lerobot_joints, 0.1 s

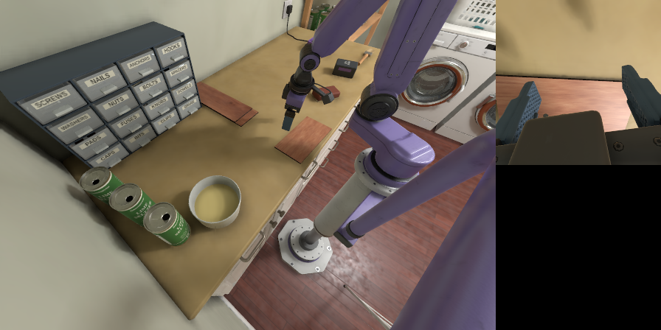R joints 15 -43 3 147 -17 28 17, 332 36 64, 12 -9 -99, 42 -90 13, 94. Camera 35 493 501, 44 -38 -82, -65 -76 0
{"j1.pos": 15.4, "j2.pos": -42.6, "j3.pos": 2.5, "j4.pos": 146.7, "j5.pos": -16.8, "j6.pos": 28.1, "j7.pos": 16.7, "grip.pos": 100}

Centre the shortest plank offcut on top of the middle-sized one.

{"j1.pos": 26.2, "j2.pos": -54.6, "j3.pos": 2.6, "j4.pos": 146.7, "j5.pos": -9.3, "j6.pos": 29.2, "j7.pos": 18.8, "grip.pos": 100}
